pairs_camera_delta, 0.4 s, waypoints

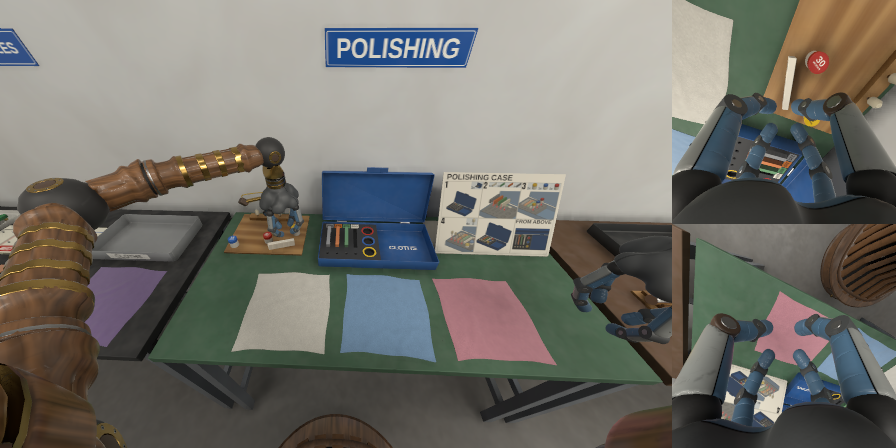R 541 173 444, 0 75 66, -93 -25 28, 50, tips 0 -35 179, 34 0 179, 0 34 179, -34 0 179. L -183 12 811, 0 75 66, -92 -26 30, 37, tips 0 28 178, 29 0 179, 0 -28 179, -28 0 178. Base. Camera 1503, 0 -75 -66

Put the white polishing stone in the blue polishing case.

R: position x=+0 y=+0 z=+0 grip=+1 index index_x=+0 index_y=+0 index_z=+0 middle middle_x=+0 middle_y=+0 middle_z=+0 ring ring_x=+0 ring_y=+0 ring_z=+0 | L: position x=-30 y=+21 z=+17 rotation rx=-0.1 ry=+5.6 rz=+4.8 grip=-1 thumb thumb_x=+0 thumb_y=+0 thumb_z=+0 index index_x=+0 index_y=+0 index_z=+0 middle middle_x=+0 middle_y=+0 middle_z=+0 ring ring_x=+1 ring_y=+0 ring_z=+0 | base forward=+0 left=+0 turn_left=+0.0
